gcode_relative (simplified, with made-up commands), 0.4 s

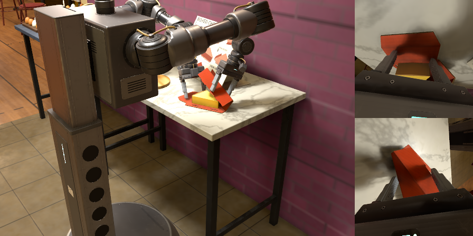R 485 -118 873, -42 13 -90, -89 14 43, 81. L 459 19 818, -12 -41 -91, 96 -29 0, 79. Base. Camera -537 -1165 1497, 53 71 -46, 79 -61 -2

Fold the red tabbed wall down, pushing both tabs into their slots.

T1 G91 G1 X-11.5 Y-0.7 Z2.3 A-0.4 B-0.4 C2.4 S73.3
T2 G91 G1 X0.0 Y0.0 Z0.0 A0.0 B0.0 C0.0 S78.9
